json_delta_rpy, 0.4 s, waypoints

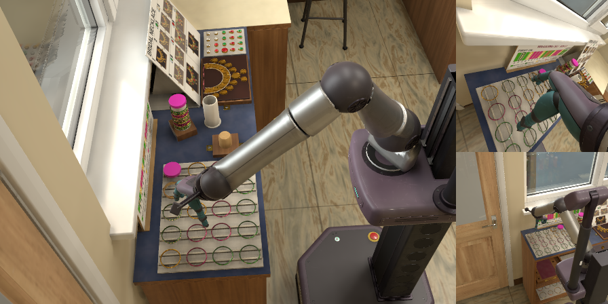R 598 105 190, 2 7 -100, 61 -79 -5, 96, tips 15 -12 123, 24 105 124, 6 106 125, -10 40 66, -21 39 60. Base. Camera 451 798 1297, 3 -62 -78, -100 3 -6

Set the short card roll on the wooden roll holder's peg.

{"arm": {"position": {"x": 29.9, "y": -159.1, "z": -14.1}, "rotation": {"roll": 7.3, "pitch": -6.1, "yaw": -8.2}, "thumb": {"thumb_x": -0.1, "thumb_y": 0.3, "thumb_z": 0.1}, "index": {"index_x": -0.4, "index_y": 0.2, "index_z": -0.1}, "middle": {"middle_x": -0.6, "middle_y": 0.0, "middle_z": 0.0}, "ring": {"ring_x": 0.1, "ring_y": 0.0, "ring_z": 0.6}, "little": {"little_x": -0.6, "little_y": -0.1, "little_z": 0.4}}, "base": {"forward": -0.3, "left": -0.3, "turn_left": 0.0}}
